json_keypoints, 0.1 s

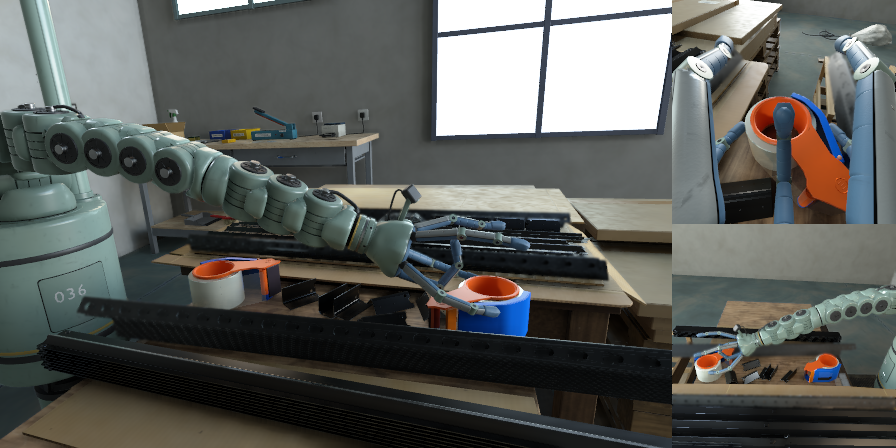R 897 285 80, 84 40 -37, 1 -70 -72, 126, tips 0 -100 191, 95 -31 192, 40 55 192, 23 -32 116, -57 -18 193. Camera 1040 -326 352, -55 79 -27, 83 56 -5
{"arm": {"points": [796.5, 237.3, 124.3, 896.2, 336.0, 132.0, 898.1, 234.0, 27.3], "thumb": [0.0, -100.4, 191.4], "index": [95.1, -30.9, 191.5], "middle": [40.0, 55.1, 192.1], "ring": [23.1, -31.9, 115.9], "little": [-56.9, -18.5, 192.5]}}

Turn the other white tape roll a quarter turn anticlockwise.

{"arm": {"points": [796.5, 237.5, 123.8, 896.3, 335.1, 130.3, 897.8, 235.4, 27.6], "thumb": [0.0, -100.1, 191.5], "index": [95.0, -30.9, 191.6], "middle": [39.5, 54.2, 192.2], "ring": [22.7, -31.7, 116.4], "little": [-57.4, -18.3, 192.5]}}
